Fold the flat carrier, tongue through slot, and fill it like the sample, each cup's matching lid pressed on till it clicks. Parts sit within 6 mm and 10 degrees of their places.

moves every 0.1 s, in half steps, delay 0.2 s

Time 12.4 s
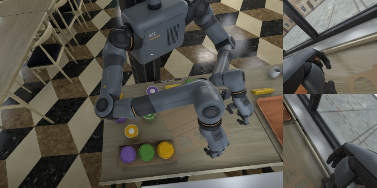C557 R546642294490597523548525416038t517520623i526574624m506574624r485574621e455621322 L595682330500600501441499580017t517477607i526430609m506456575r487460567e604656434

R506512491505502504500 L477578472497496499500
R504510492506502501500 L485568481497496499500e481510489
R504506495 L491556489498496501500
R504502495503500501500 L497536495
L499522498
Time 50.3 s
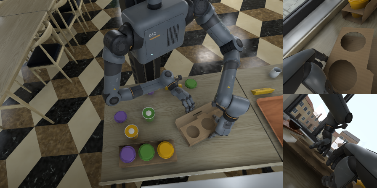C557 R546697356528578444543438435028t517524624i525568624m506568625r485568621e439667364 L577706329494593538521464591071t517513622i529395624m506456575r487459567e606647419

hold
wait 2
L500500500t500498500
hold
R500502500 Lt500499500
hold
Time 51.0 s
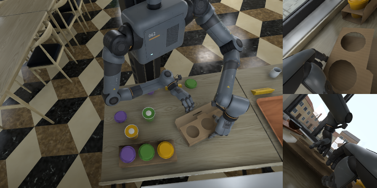C557 R545697356528578444543438435028t517524624i525568624m506568625r485568621e438667365 L577705329494593537521464591070t517512622i529395624m506456575r487459567e606647419

hold
hold
Lt501498500
Lt501496500
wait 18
Lt499499501
hold
hold
Lt500498500
hold
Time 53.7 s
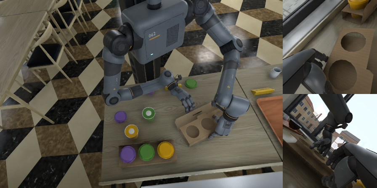C557 R545697356528578444543438435028t517524624i525568624m506568625r485568621e439667365 L577705329494593537522465591068t517510622i529395624m506456575r487459567e606647419

Lt500498500
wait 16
R499502498508500504500
R501500497516500509500
R502498496517502511500
R502498499514502510500
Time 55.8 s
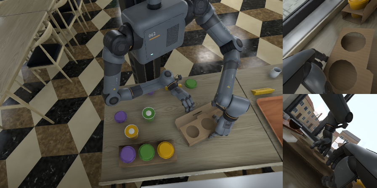C557 R545698356526581447545442432028t517524624i525568624m506568625r485568621e438667365 L577705329494593537521464591067t517509622i529395624m506456575r487459567e606647419

R500498500509500506500
R500500500504500502500
hold
hold
hold
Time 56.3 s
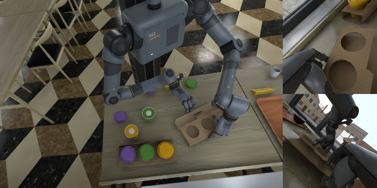C557 R545697356521587455548450427028t517524624i525568624m506568625r485568621e438667366 L577705329494593537521465591067t517509622i529395624m506456575r487459567e606647419

Re506494487
Re515484461
Re526476442
Re532472436
Re534468436
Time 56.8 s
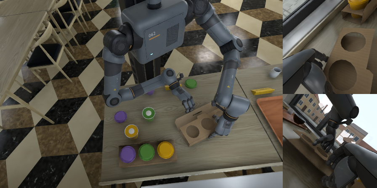C557 R545697356521587455547450427028t517524624i525568624m506568625r485568621e440666362 L577705329494593537521465591067t517509622i529395624m506456575r487459567e606647419

Re538466438
R499500498e540464445
Re537464451
hold
hold
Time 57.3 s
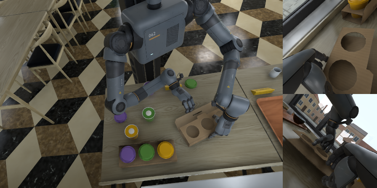C557 R545697355521586455547450427028t517524624i525568624m506568625r485568621e451655343 L577705329494593537521465591067t517509622i529395624m506456575r487459567e606647419

hold
hold
hold
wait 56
R500510493498500501500t500501500m500499500r500499500e504496495 L499502498498502501500
R503518486497500499500t500505499i500498500m500498499e506496494 L498502497499506503500
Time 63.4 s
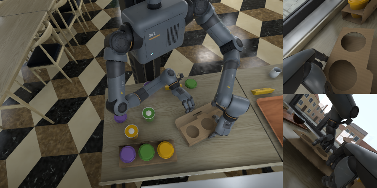C557 R546697355521587455547450427028t517524624i525568624m506568625r485568621e452655342 L577705329494593537521465591067t517509622i529395624m506456575r487459567e606647419

R507524478494500499500t499502500i500499500m500499500 L498502497499508503500
R509526474493500497500t500504500i500499500m500499500 L498502497499508503500
R511524476493500497500t500499500m500501500 L498502497498506504500
R512520478496500498500t500499500 L498502497498506504500
R509514482496500498500 L499502498499506503500
